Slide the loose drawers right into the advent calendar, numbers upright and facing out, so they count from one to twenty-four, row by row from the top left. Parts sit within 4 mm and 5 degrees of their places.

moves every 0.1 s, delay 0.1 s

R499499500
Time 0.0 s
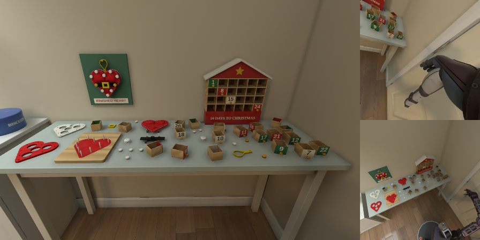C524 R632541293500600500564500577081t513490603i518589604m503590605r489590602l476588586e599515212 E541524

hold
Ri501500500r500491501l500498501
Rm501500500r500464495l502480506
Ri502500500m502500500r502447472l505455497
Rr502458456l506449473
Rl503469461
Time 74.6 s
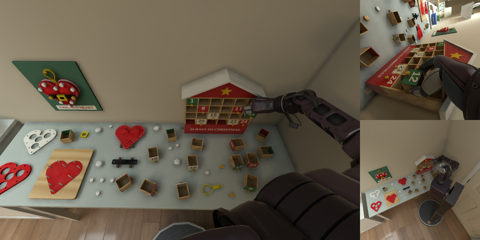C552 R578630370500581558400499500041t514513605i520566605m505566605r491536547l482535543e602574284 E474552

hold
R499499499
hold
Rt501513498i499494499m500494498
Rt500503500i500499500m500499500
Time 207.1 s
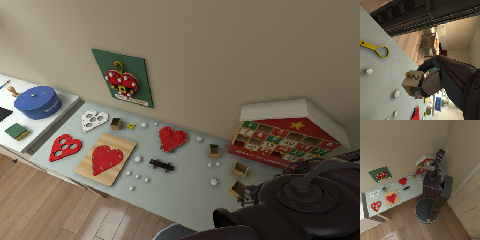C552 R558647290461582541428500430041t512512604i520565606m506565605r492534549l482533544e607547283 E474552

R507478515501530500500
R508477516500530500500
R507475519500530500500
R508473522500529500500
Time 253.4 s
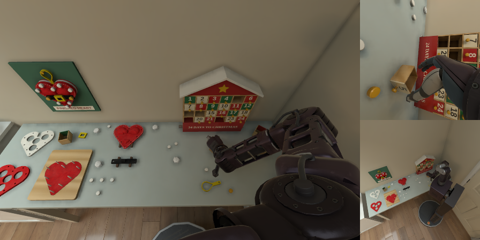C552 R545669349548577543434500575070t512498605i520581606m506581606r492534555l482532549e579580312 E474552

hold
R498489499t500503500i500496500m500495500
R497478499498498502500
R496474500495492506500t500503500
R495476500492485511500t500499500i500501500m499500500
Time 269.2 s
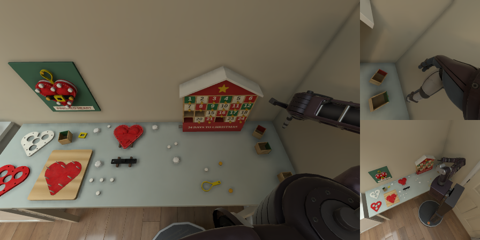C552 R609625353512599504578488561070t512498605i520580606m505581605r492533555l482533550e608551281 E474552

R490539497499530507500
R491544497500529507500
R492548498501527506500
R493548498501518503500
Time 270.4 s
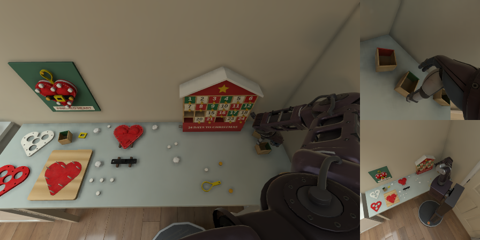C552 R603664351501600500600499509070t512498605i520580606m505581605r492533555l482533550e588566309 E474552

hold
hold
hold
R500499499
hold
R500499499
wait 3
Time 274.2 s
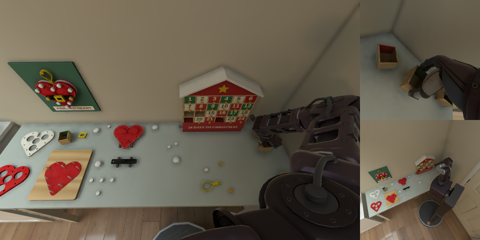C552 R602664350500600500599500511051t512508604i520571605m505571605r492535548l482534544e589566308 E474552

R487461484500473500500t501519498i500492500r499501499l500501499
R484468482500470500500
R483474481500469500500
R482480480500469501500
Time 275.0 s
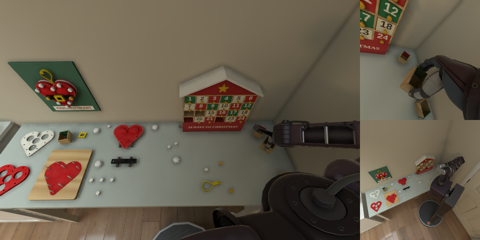C552 R591641337500600500564500576051t512508604i520571606m506571605r491535547l482535543e607549282 E474552

R484492486500470501500e505489479
R485493487500470500500
R486494489500470500500
R487495490500470500500
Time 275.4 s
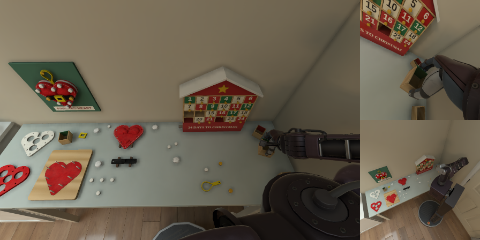C552 R585638331500600500528500596051t512508604i520571606m506571605r491535547l482535543e610545273 E474552

R488496492500470501500
R488496494500470501500
R488498495500470500500
R488499496500471500500
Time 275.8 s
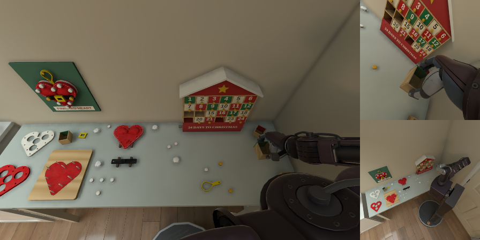C552 R580636327500600500485500599051t512508604i520571606m506571605r491535547l482535543e610541270 E474552

R489500496500470500500
R489500498500470500500
R489502499500470500500
R489503500499470500500
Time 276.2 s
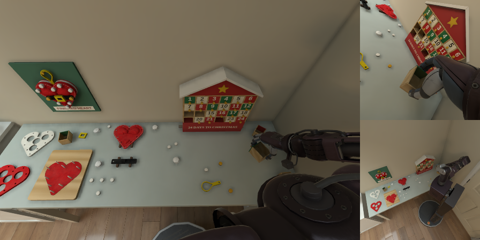C552 R576636326501600500446500584051t512508604i520571606m506571605r491535547l482535543e609539272 E474552

R490504501499471500500
R491505503500471500500
R491506504500470500500
R491507505500470500500
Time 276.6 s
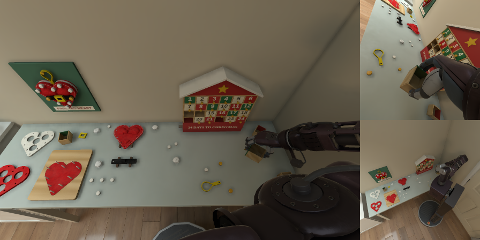C552 R573638326500600500417500555051t512508604i520571606m506571605r491535547l482535543e608540280 E474552

R491508507500470500500
R492510509500470500500
R492512510500470500500
R493514511500471500500
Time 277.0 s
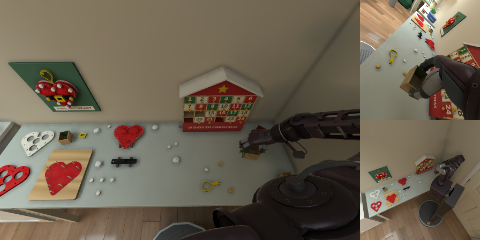C552 R569641329500600500401500516051t512508604i520571606m506571605r491535547l482535543e605546288 E474552

R493518512500471500500
R493522512500470499500t502519498m499490498r500501500
R493530511500471499500
R494538510500473500500
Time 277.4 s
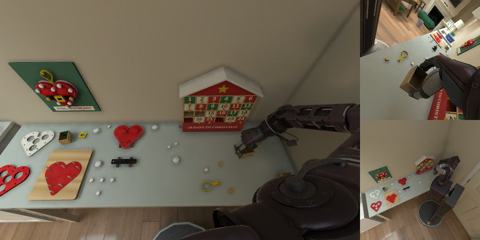C552 R567648333500600500403500474051t512508604i520571606m505571605r491536547l482535543e600558297 E474552

R495543508500480500500e469539527
R496544506500490499500e470536520
R497538504e475532512
R499531500
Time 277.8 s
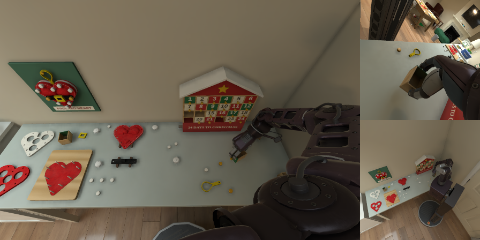C552 R565665337500600500414500448051t513508604i520571606m505571605r491536547l482535543e588573306 E474552

R500520499501500500500
R499511499
R499505500
hold
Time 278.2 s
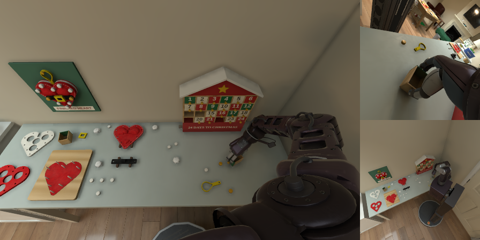C552 R565674337499600500415499448051t513508604i520571606m505571605r491536547l482535543e582582308 E474552

hold
hold
R499500499t500510500i500496500m500495500
R499500499500500499500t500499500i500499500m500499500
Rt500498500i500502500m500502500
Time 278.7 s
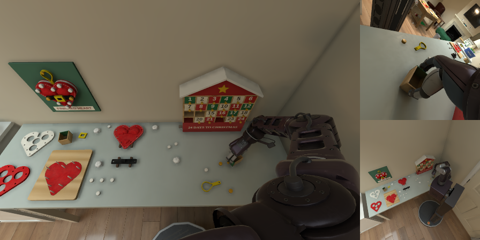C552 R565675337500600500415500448052t513507605i520572606m505571605r491536547l482535543e582582308 E474552

Rt500497500i500505500m500504500
R499498499t500491500i500510500m500510500r500500501l500500501
R499497499t500492500i500507500m500508500r500500503l500499503
R499493499t500495500m500504500r500499504l500499502
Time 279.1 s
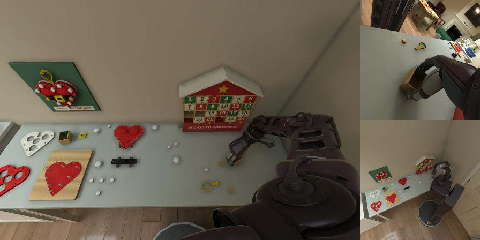C552 R565675337500600500415500448067t513500605i520579606m505579606r491536548l482535544e582582308 E474552

R500489499t500499500r500498506l501498504
R500486499t500501500l500500503
R499486499r500499503
R499490499l500500501
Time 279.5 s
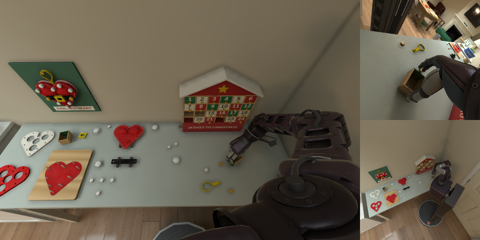C552 R565671337501600500415501448070t513498605i520581606m505580605r491534554l482534548e585578308 E474552

Rr500500501
Rl501500501
hold
Rl500500501
R499495501500501500500t500505500i500496500m500495500l500499501
R498486505501503501500
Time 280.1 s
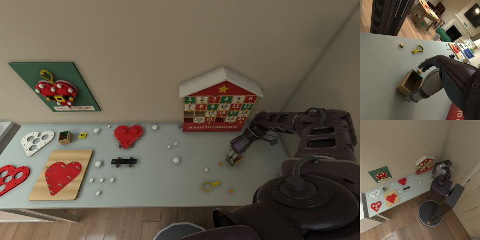C552 R565669337500600500415501448070t513498605i520581606m505580605r491534555l482534549e586576307 E474552

R496480513503508502500i500496500
R494480522505516503500t499502500i500499500
R491485529508523503500t500509500i500496500m500496499r500500499l501500499
R489490535510527503500t500503500i500499500m500498500r501500500l501500500
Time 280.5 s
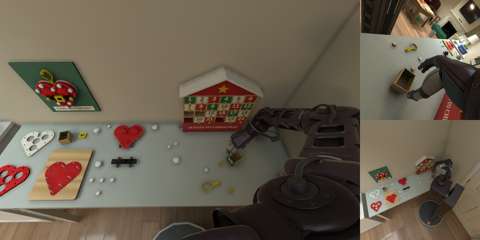C552 R564663342498600504409500458060t513503605i520576606m505576606r491534555l482533550e589573307 E474552

R489493533511528502500t500498500m500501500r500500501
R490495527511528501500r500500501
R492495519511528500500
R493496511512528500500
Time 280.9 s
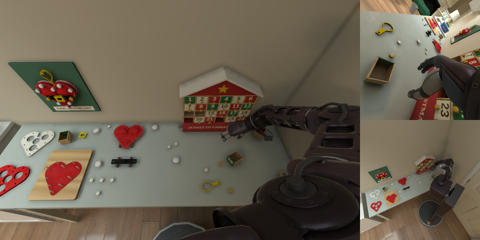C552 R560660355500598518400501495058t513505605i520575606m505575605r492534556l483533550e591570304 E474552

R494497504511527499500
R495497498511527497500
R497498492510525496500
R498498487509524496500
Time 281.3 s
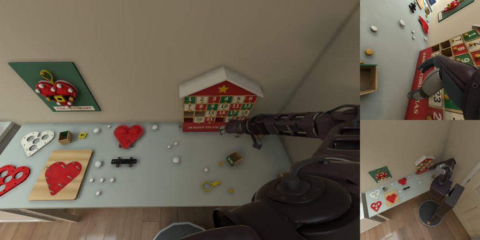C552 R558659359511594531405500533059t513504605i520575606m505575605r492534556l483533550e596567300 E474552

R499498482508524495500
R499498478508523495500
R500499473507522494500
R502500468507522494500
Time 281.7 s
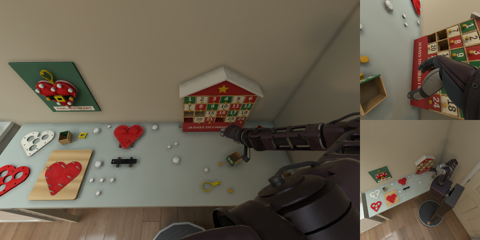C552 R558658352527590535421500562059t513504605i520575606m505575605r492534556l483533550e599567296 E474552

R502502467506521494500
R502506471505519494500
R502510478503514495500
R501514483501508496500
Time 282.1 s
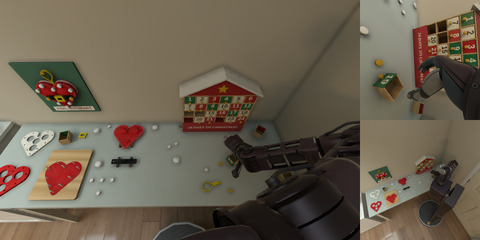C552 R560659340544584532442499582059t513503605i520575606m505575605r492534556l483533550e599572294 E474552

R501513490501503498500
R500510495
R500506499
hold
